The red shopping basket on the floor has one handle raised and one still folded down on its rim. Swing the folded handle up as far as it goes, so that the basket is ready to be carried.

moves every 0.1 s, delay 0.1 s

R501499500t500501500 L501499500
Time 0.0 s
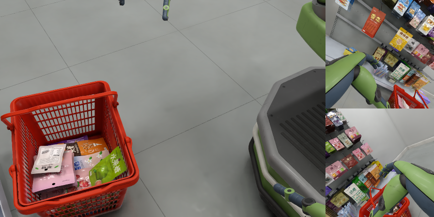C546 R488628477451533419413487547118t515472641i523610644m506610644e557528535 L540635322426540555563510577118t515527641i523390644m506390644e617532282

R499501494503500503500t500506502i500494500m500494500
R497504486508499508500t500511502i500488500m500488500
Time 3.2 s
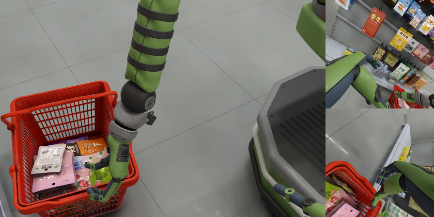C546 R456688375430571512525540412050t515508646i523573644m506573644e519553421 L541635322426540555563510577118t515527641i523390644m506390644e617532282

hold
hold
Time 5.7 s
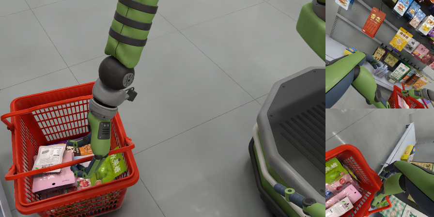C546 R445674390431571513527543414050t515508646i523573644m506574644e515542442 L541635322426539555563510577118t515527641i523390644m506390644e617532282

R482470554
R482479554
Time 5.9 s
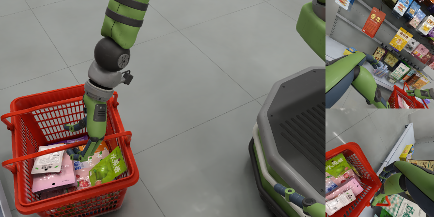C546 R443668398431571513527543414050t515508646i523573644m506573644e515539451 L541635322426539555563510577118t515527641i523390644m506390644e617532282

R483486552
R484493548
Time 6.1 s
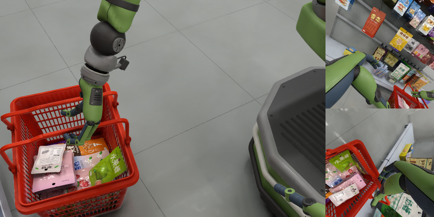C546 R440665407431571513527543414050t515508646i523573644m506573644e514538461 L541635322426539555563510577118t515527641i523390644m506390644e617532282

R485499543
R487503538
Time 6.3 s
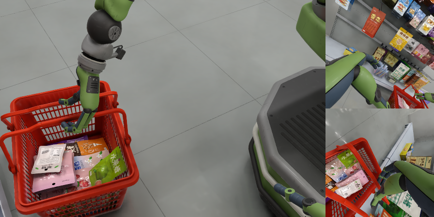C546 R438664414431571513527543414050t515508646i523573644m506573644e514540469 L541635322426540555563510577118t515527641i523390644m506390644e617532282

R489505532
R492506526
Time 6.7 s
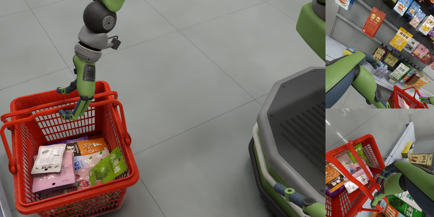C546 R434665424431571513527543414050t515508646i523573644m506573644e514544478 L541635322426540555563510577118t515527641i523390644m506390644e617532282

R498501506
R500500503
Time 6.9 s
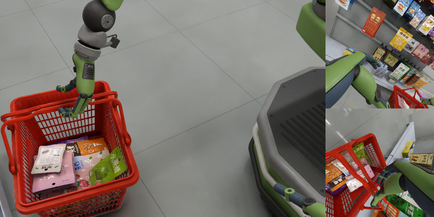C546 R434666426431571513527543414050t515508646i523573644m506573644e514545480 L541635322426540555563510577118t515527641i523390644m506390644e617532282

hold
hold
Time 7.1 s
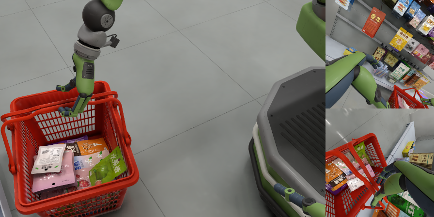C546 R434666426431571513527543414050t515508646i523573644m506573644e514545480 L541635322426540555563510577118t515527641i523390644m506390644e617532282

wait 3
R501498499
hold
hold
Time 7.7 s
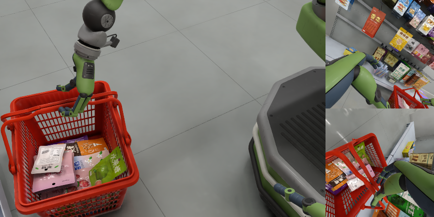C546 R434666426431571513527543414050t515508646i523573644m506573644e514545480 L541635322426540555563510577118t515527641i523390644m506390644e617532282

hold
R507491495t499496499i500503500m500504500
R516483489t500491498i500509500m500509500
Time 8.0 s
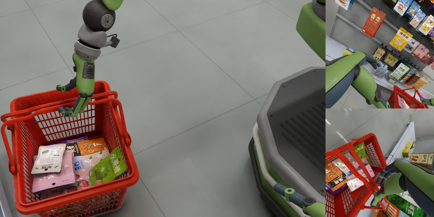C546 R434666426431571513527543414050t515508646i523573644m506573644e514545479 L541635322426540555563510577118t515527641i523390644m506390644e617532282

R530471484t500486497i500514500m500514500
R542464482t500483497i500517500m500516500
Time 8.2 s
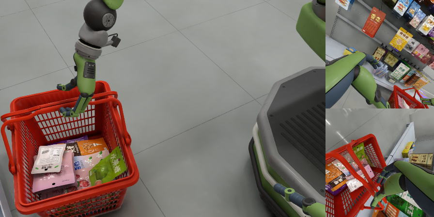C546 R436664424431571513527543414061t515503645i523579644m506579644e516539476 L541635322426540555563510577118t515527641i523390644m506390644e617532282

R551459484t500484500i500518500m500517500
R555459488t500483499i500518500m500518500
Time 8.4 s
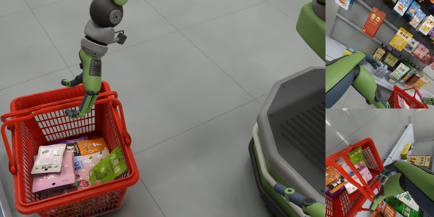C546 R441660422430571513527543414076t515496644i523587644m506587644e517534474 L541635322426540555563510577118t515527641i523390644m506390644e617532282

R552463493t500484498i500517500m500518500e528447479
R545470496t500486496
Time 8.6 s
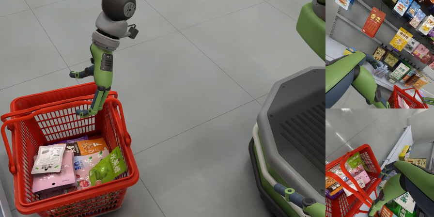C546 R451652419430571513527543414103t515484645i523602644m506601644e523520467 L541635322426539555563510577118t515527641i523390644m506390644e617532282

R530480498
R517489499
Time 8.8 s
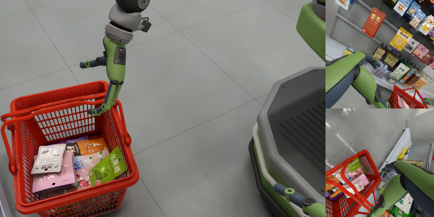C546 R457648418430571513527543414117t515477643i523609644m506609644e525517466 L541635322426539555563510577118t515527641i523390644m506390644e617532282

Ri500501500
hold
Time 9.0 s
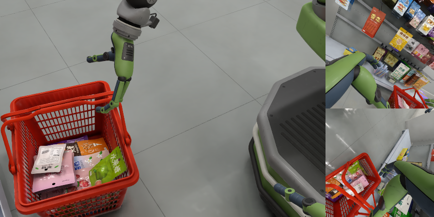C546 R460646418430571513527543414118t515473641i523610644m506610644e528513465 L541635322426540555563510577118t515527641i523390644m506390644e617532282

hold
hold
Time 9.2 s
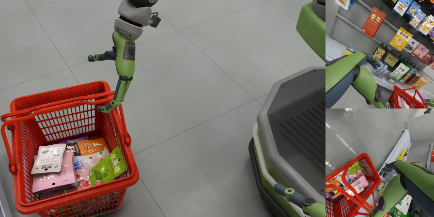C546 R461646418431571513527543414118t515473641i523611644m506610644e528513465 L541635322426540555563510577118t515527641i523390644m506390644e617532282

hold
hold
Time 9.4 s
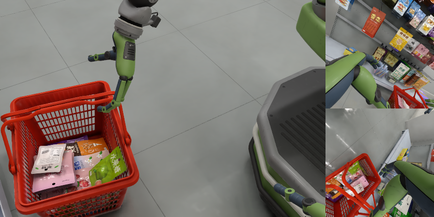C546 R461646418431571513527543414118t515473641i523611644m506610644e528513465 L541635322426540555563510577118t515527641i523390644m506390644e617532282

hold
hold
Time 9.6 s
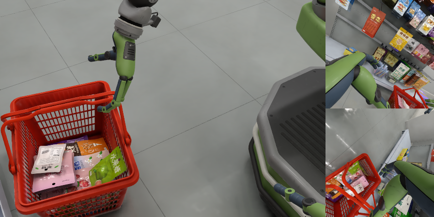C546 R461646418431571513527543414118t515473641i523611644m506610644e528513465 L541635322426540555563510577118t515527641i523390644m506390644e617532282

hold
hold
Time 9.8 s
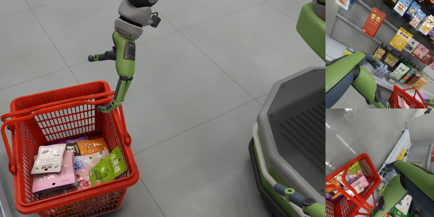C546 R461646418431571513527543414118t515473641i523611644m506610644e528513465 L541635322426540555563510577118t515527641i523390644m506390644e617532282

done
